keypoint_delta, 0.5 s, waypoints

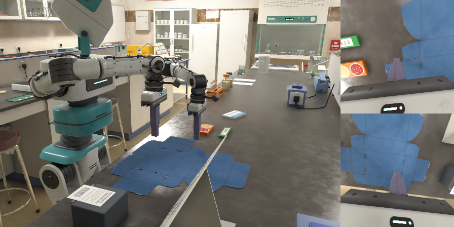R -57 392 1033, 0 100 0, -38 0 -92, 0. L 124 499 1266, 0 100 -1, -39 0 -92, 0. Base. Camera 544, 0 29 96, 100 0 0

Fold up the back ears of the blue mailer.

R520560400502500504498500496 L506522495498500498502500506 B500500500
